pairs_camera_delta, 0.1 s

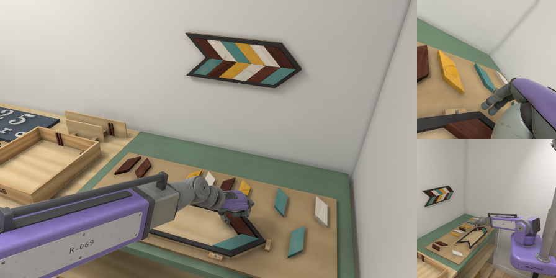R 90 240 995, 18 78 60, 88 -40 25, 51, tips 15 14 122, 23 80 123, 6 80 123, -9 31 76, -18 32 67. Base. Camera 775, 2 -85 -53

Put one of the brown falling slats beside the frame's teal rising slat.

position x=+10 y=+1 z=-3 rotation rx=+0.0 ry=+0.0 rz=-0.1 grip=-2 thumb thumb_x=+0 thumb_y=+2 thumb_z=+0 index index_x=+0 index_y=+0 index_z=+0 middle middle_x=+0 middle_y=+0 middle_z=+0 ring ring_x=+0 ring_y=+0 ring_z=+1 little little_x=+0 little_y=+0 little_z=+3 | base forward=+0 left=+0 turn_left=+0.0
